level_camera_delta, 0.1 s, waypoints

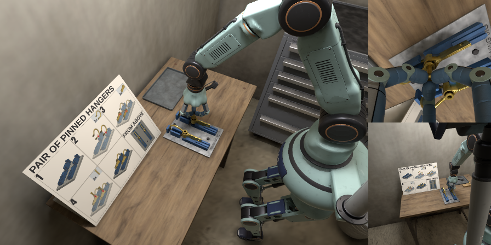R 44 779 624, 0 100 0, 5 0 -100, 6, tips 0 -11 132, 10 5 132, -9 4 132. Base. Camera 861, 0 80 60, 100 -1 0

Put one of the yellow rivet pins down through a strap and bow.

R500510500500501500494t500502498i498499498m502498498 B500500500
